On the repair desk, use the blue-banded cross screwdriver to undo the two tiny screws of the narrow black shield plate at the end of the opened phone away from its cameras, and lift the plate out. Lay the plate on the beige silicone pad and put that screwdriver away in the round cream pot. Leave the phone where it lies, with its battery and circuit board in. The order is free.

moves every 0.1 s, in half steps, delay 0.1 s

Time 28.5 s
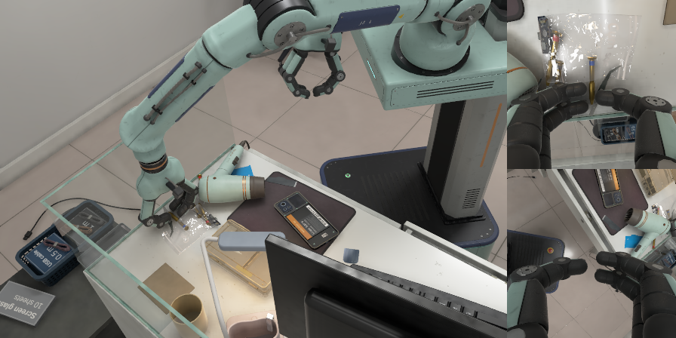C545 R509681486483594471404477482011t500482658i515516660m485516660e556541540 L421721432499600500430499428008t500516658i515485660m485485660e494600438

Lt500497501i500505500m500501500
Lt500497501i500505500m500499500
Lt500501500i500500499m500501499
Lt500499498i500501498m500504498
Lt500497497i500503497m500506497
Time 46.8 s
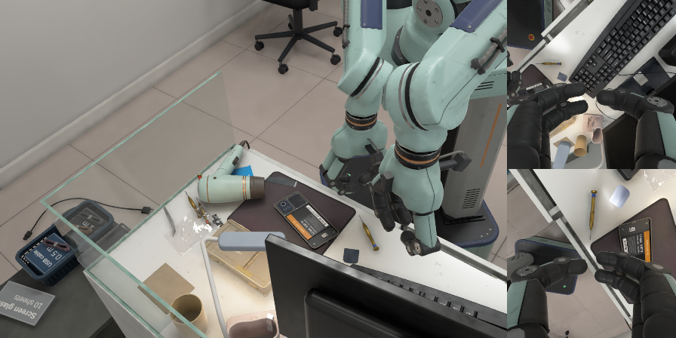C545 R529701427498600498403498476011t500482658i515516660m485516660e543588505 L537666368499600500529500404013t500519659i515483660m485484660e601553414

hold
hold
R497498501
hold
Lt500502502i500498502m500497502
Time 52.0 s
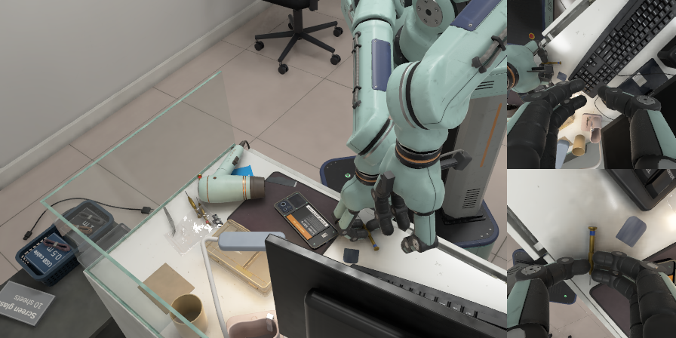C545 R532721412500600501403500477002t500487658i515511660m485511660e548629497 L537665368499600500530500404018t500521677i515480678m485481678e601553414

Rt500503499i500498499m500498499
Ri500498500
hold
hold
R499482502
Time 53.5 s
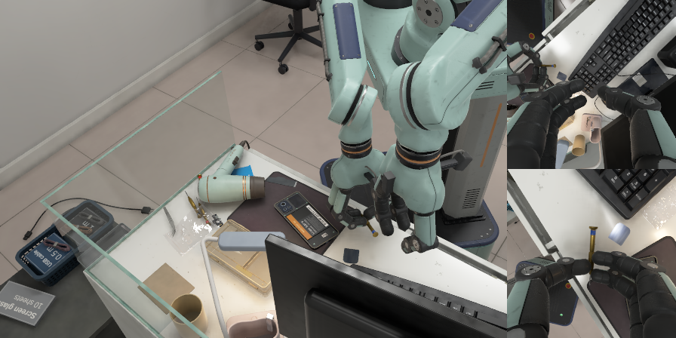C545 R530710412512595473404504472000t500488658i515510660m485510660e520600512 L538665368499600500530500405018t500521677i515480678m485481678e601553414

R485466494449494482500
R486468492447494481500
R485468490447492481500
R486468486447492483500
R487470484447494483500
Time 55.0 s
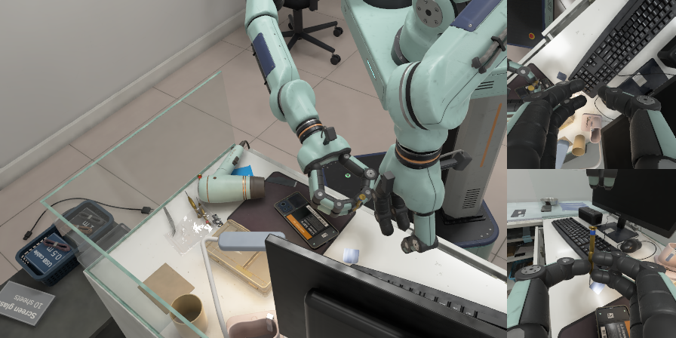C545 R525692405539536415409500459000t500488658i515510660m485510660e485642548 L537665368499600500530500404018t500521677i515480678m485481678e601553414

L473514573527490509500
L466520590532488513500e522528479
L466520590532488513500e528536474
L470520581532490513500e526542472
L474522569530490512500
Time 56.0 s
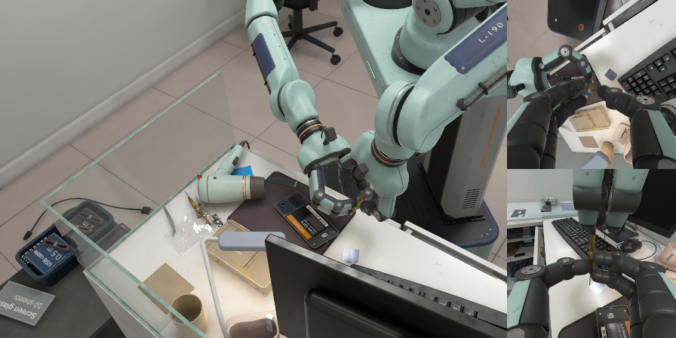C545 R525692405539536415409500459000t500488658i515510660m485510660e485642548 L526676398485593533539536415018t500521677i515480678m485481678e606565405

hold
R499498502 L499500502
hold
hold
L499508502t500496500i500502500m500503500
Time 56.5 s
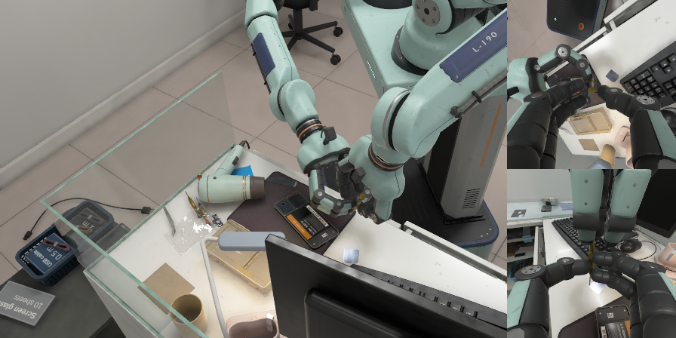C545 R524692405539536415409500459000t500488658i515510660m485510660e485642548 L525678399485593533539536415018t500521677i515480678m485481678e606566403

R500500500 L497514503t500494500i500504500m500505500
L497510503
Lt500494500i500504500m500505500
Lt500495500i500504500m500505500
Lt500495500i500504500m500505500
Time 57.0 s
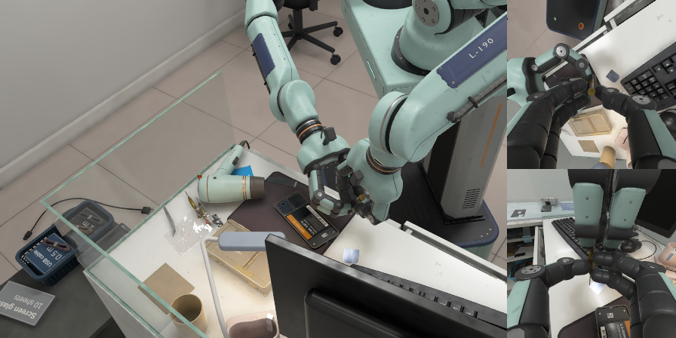C545 R524692405539536415409500459000t500488658i515510660m485510660e485642548 L525680400485593533539536415008t500515677i515484678m485485678e605567402

Lt500495500i500504500m500505500
Lt500500499i500504501m500505500
Lt500497498i500501499m500502499
Lt500491495i500506497m500505497
Lt500485493i500509495m500508495
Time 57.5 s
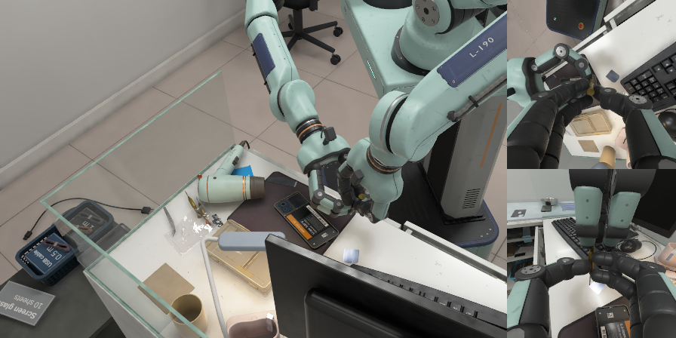C545 R525692405539536415409500459000t500488658i515510659m485510660e485642548 L525680400485593533538536415000t500511676i515487678m485492678e605567402

Lt500489496i500508497m500505498
Lt500492497
hold
Li500509496
Lt500492497i500510496
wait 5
Lt500491496i500511496m500504498
hold
hold
hold
Lt500495498i500506498m500502499
Lt500499500i500501500m500500501
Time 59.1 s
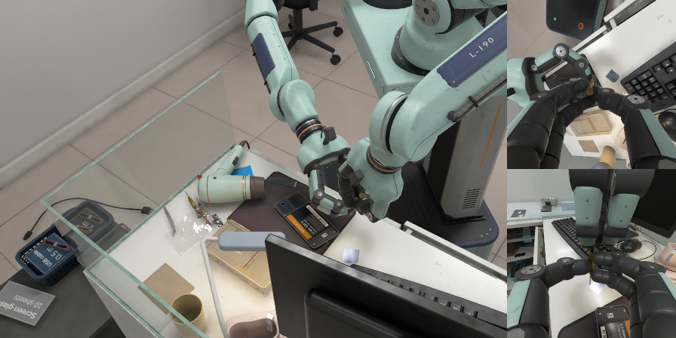C545 R524692405539536415409500459000t500488658i515510659m485510660e485642548 L525680400485593533538536415000t500508676i515487678m485496676e605567402

Lt500501500i500499500m500499500
hold
Lt500501499i500499499m500499499
Lt500501500i500499500m500498500
Lt500505500i500495500m500494501
Lt500509500i500495500m500492501
Lt500509500m500492501
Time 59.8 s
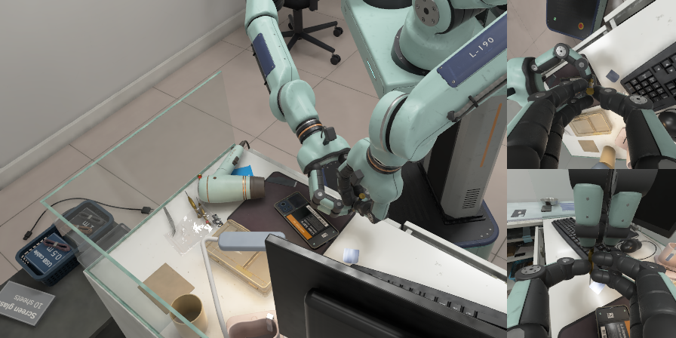C545 R524692405539536415409500459000t500488658i515510659m485510660e485642548 L525680400485593533538536415003t500513676i515483678m485491676e605567402

Lt500504500i500499500m500494501
Li500501500
Li500502500m500498501
Li500502500
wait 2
Lt500497500i500503500m500503500
L500500500t500496500i500505500m500505500
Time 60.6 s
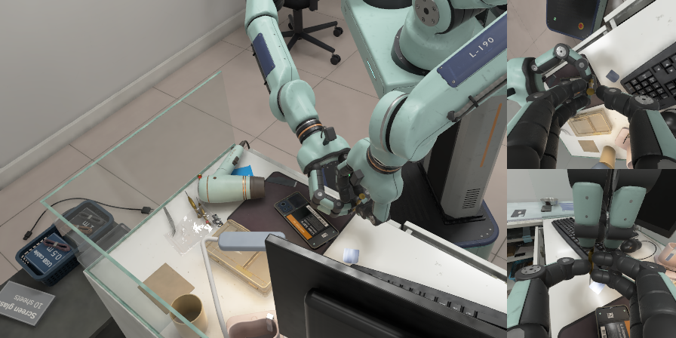C545 R524692405539536415409500459000t500488658i515510659m485510660e485642548 L525680400485593533538536415012t500518676i515483678m485484678e605567402

Lt500496500i500505500m500505500
Lt500496500i500505500m500505500
L500500500t500496500i500505500m500505500
Lt500496501i500500499m500505500
Lt500499501i500499500
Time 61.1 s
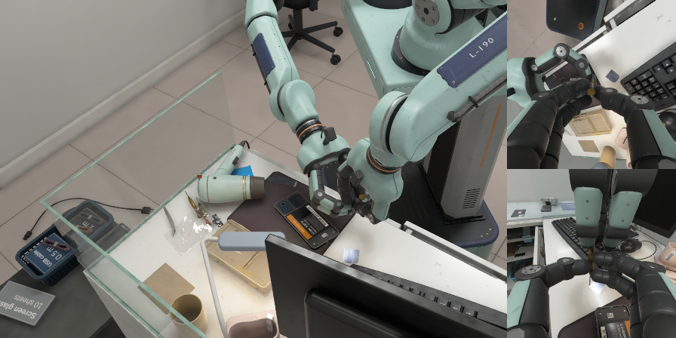C545 R525692405539536415409500459000t500488658i515510659m485510660e485642548 L525680400485593533539536415001t500513676i515488679m485491678e605567402

Lt500495497i500507497m500504498
Lt500489493i500513495m500508495
Lt500491495i500511496m500506497
Lt500494498i500509497m500503499
hold
hold
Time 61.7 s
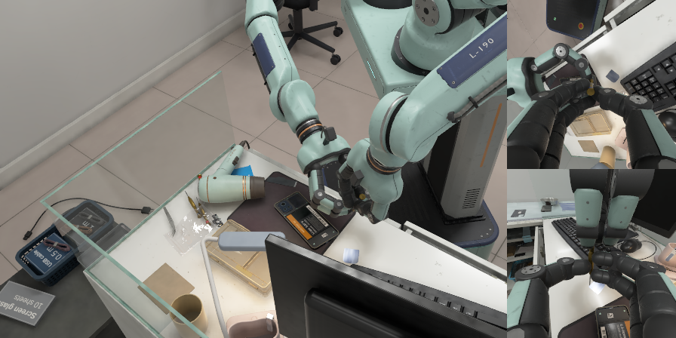C545 R525692405539536415409500459000t500488658i515510659m485510660e485642548 L525681400485593533538536415000t500510675i515489678m485497676e605567402

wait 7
Lt500492496i500511496m500504498
Lt500491496
hold
hold
hold
Lt500496498i500506498m500502499
Lt500501500i500501500m500501500
Li500499500m500499500
hold
Lt500501500i500499500m500498500
Li500499500m500498500
Lt500505500i500495499m500494500
Lt500507500i500495499m500491501
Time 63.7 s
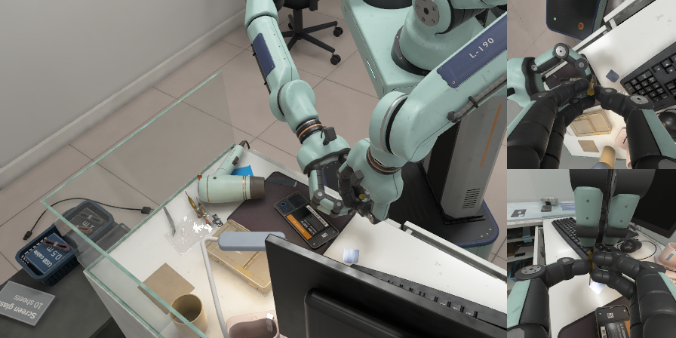C545 R524692405539536415409500459000t500488658i515510659m485510660e485642548 L525680400485593533538536415000t500513676i515486679m485495676e605567402

Lt500505500i500496499m500491501
Li500499500m500493502
Li500501500
hold
Lm500499500
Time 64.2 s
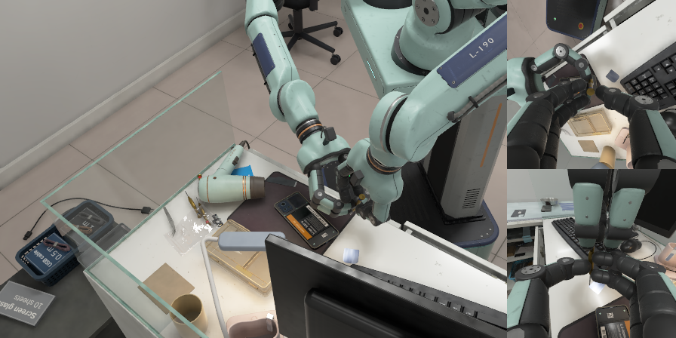C545 R524692405539536415409500459000t500488658i515510659m485510660e485642548 L525680400485593533538536415012t500518676i515483678m485484678e605567402

Rt500506497m500496499 Lm500499500
hold
Li500501500m500501500
Lt500496500i500504500m500505500
hold
Li500504500m500505500
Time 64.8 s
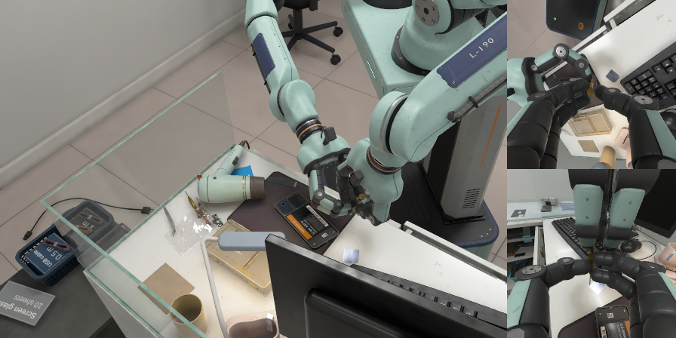C545 R524692405539536415409500459000t500488658i515510660m485510660e485642548 L525680400485593533538536415008t500516676i515485678m485486678e605567402

Lt500496500i500504500m500505500
Li500505500m500505500
Lt500496501i500499500
Lt500501500i500501500m500501500
Lt500498499i500504499m500501499
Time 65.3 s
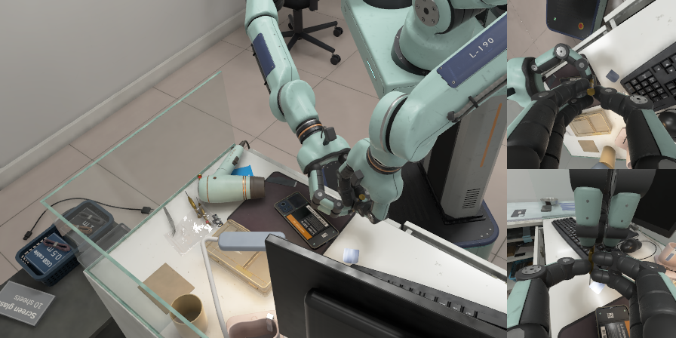C545 R524693405539536415409500459000t500488659i515510660m485510660e485642548 L525680400485593533538536415000t500512677i515487678m485493678e605567402

Li500504498m500500499
Lt500497499i500504498m500501499
Lm500501500
Li500503499
hold
Li500504499
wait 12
Lt500496498i500506498m500502499
Lt500493497i500508497m500504498
Lt500492497m500504498
hold
Li500508497
hold
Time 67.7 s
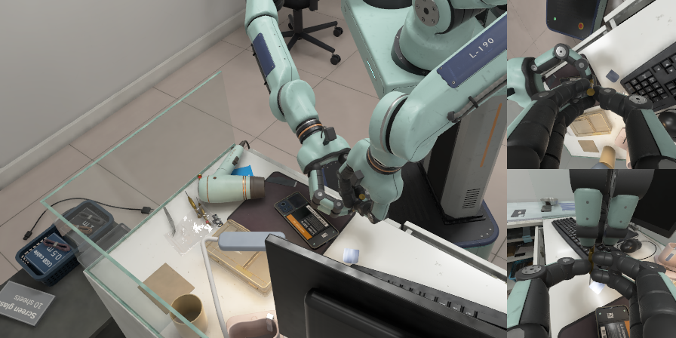C545 R524692405539536415409500459000t500488659i515510660m485510660e485642548 L525680400485593533539536415000t500510676i515489678m485497676e605567402

Lm500503499
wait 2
Lt500486492i500511495
Lt500481489i500512495
Lt500480488
Lt500480488
Lt500481488
Rt500506496i500497499m500495497
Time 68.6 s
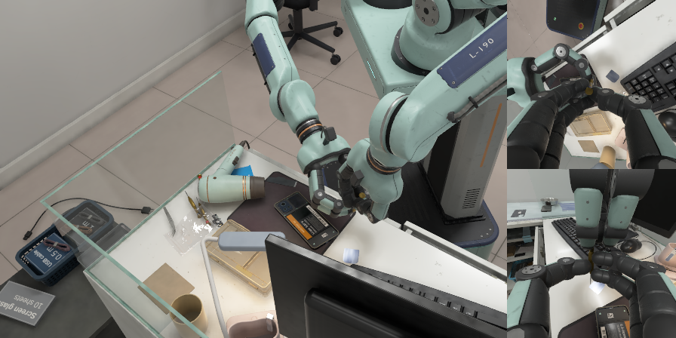C545 R525692405539536415409500459000t500488659i515510659m485510661e485642548 L525681400485593533538536415000t500506673i515487678m485496676e605567402

hold
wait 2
Lt500505504
Lt500504503
Lt500504503
Lt500503503
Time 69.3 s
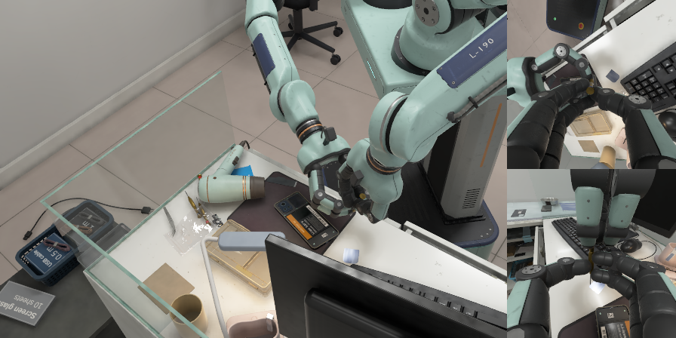C545 R525693405539536415409500458000t500488659i515510660m485510660e485642548 L525680400485593533538536415000t500509675i515489678m485497676e605567402

Lt500500502i500511495
Lt500496500i500511495
hold
hold
hold
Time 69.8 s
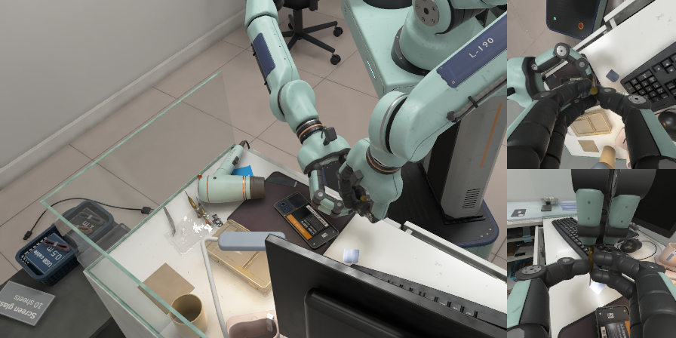C545 R525693405539536415409500458000t500488659i515510660m485510660e485642548 L525680400485593533538536415000t500512678i515492677m485498676e605567402

L502500501t500491494i500510495
Lt500490493
Lt500490493
Lt500487492i500511495
Lt500483490
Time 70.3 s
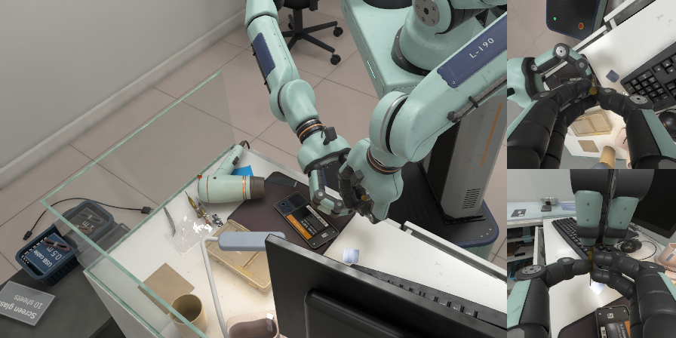C545 R525692405539536415409500459000t500488659i515510660m485510660e485642548 L525681400485593533538536415000t500511676i515491677m485498676e605567402

Lt500480489
hold
hold
hold
Lt500492496i500507498m500502500
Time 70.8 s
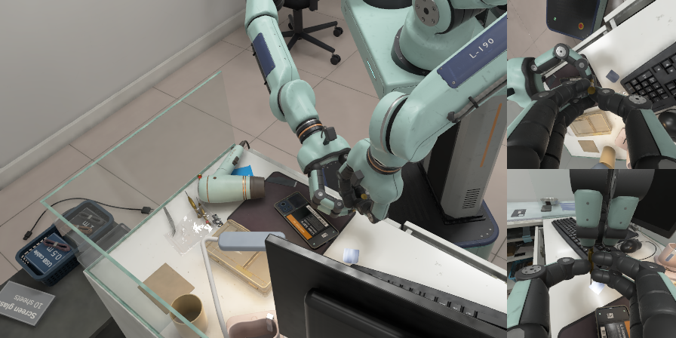C545 R525692405539536415409500459000t500488659i515510660m485510660e485642548 L525681400485593533538536415000t500507674i515489677m485496676e605567402

Lt500501500i500501500m500501500
Li500500499m500500499
Lt500501500i500500499m500499500
Li500499499m500498500
Lt500501500
Lt500504500i500496500m500495501
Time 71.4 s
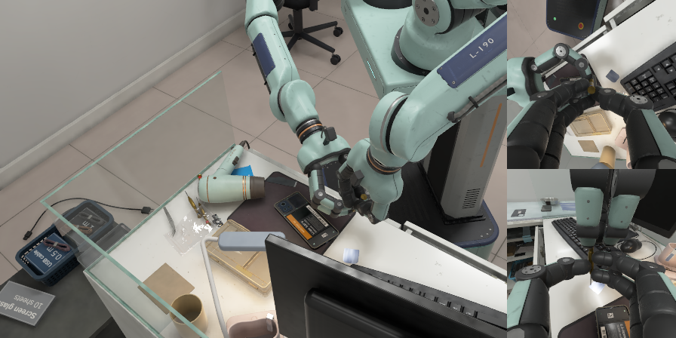C545 R525692405539536415409500459000t500488659i515510660m485510660e485642548 L525681400485593533538536415000t500510674i515487678m485496676e605567402

Lt500505499m500496500
Lt500504499
L500500500i500500499
Lt500501501i500501500m500496501
Lt500501502i500500501m500493501
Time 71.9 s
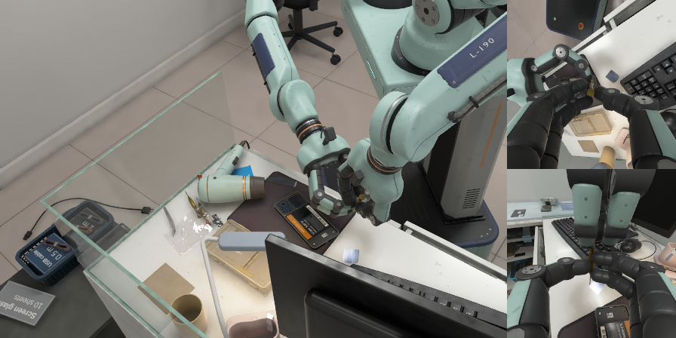C545 R524692405539536415409500459000t500488659i515510660m485510660e485642548 L525681400485593533539536415004t500515674i515484677m485491676e605567402

Lt500502502m500493501
Lm500495501
Lt500502501
Lt500500501i500502500m500500501
Lt500497501i500506500m500503501
Lm500504501
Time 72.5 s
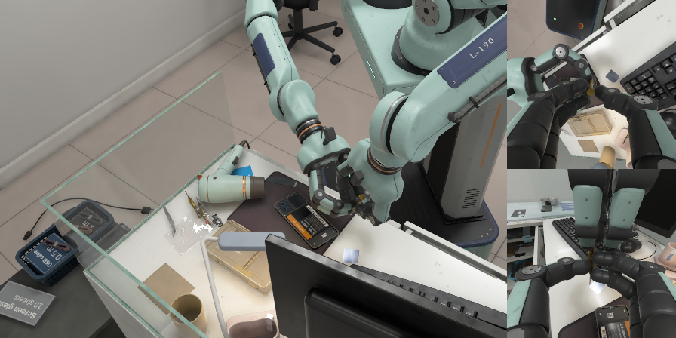C545 R524692405539536415409500459000t500488659i515510660m485510660e485642548 L525681400485593533538536415010t500517676i515485678m485484678e605567402

Lt500495500i500506500m500505500
Lt500495500i500501500m500506500
Lt500495500m500506500
Lt500494497i500507497m500505498
Lt500489493i500514494m500508495
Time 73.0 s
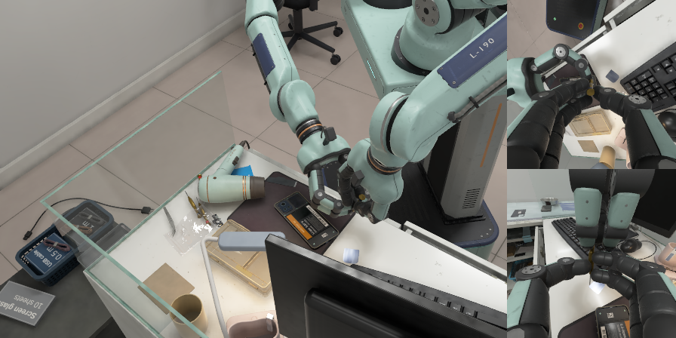C545 R524692405539536415409500459000t500488659i515510660m485510660e485642548 L525681400485593533538536415000t500511677i515488679m485493678e605567402

Lt500491495i500513495m500505496
Lt500493497i500511496m500502499
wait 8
Lt500492496i500512495
Lt500488494
Lt500485492
Lt500482490
Lt500481489
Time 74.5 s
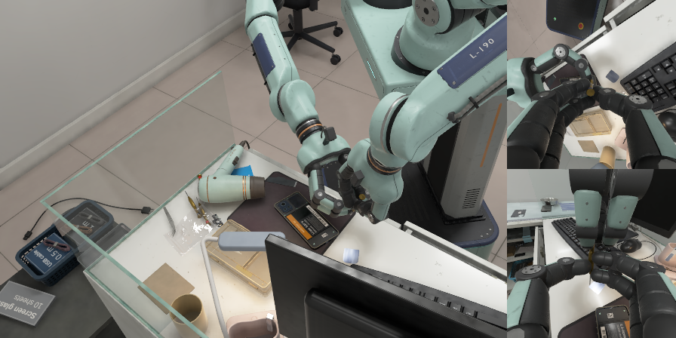C545 R524692405539536415409500459000t500488659i515510660m485510660e485642548 L525681400485593533539536415000t500509675i515489679m485496676e605567402

Lt500481489
hold
hold
hold
Rt500503498i500498500m500497499
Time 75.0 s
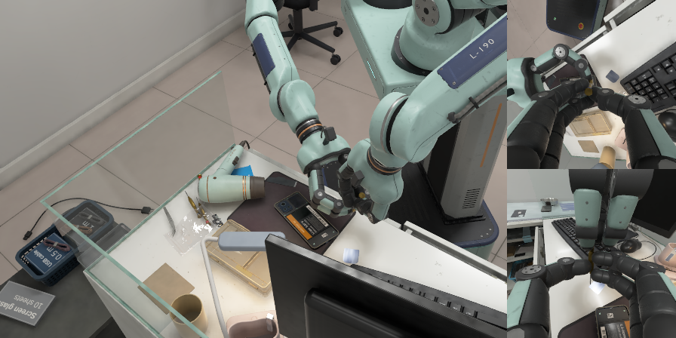C545 R524692405539536415409500459000t500488658i515510660m485510661e485642548 L525681400485593533538536415000t500506674i515487679m485495676e605567402

Rt500500501i500499500m500499500
Rt500499500i500501500m500501500
hold
Rt500499499i500502499m500501499
Rt500498500m500502500
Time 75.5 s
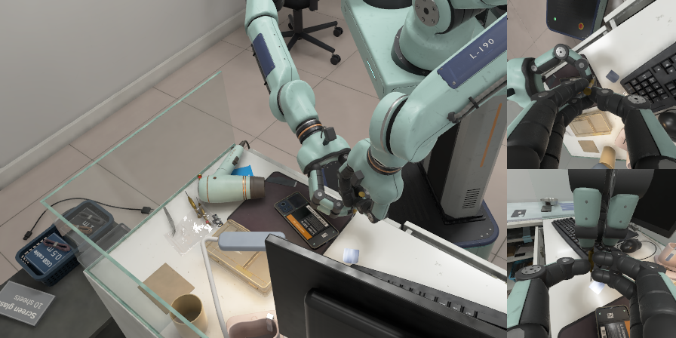C545 R524692405539536415409500459001t500487659i515511660m485511661e485642548 L525681400485593533538536415000t500505673i515486679m485494676e605567402

Rt500495500i500505500m500506500
Rt500492500i500510500m500509500
Rt500493500i500510500
Ri500505500
hold
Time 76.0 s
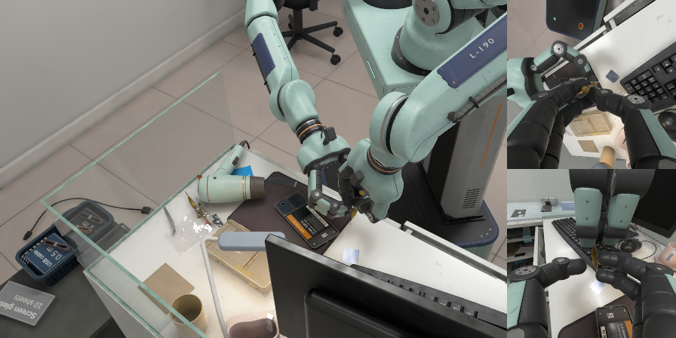C545 R525692405539536415409500459017t500480659i515519660m485519661e485642548 L525681400485593533538536415000t500504672i515486680m485493677e605567402

hold
Rm500500499
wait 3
R496496509
R490490524
R481482542
R472474558
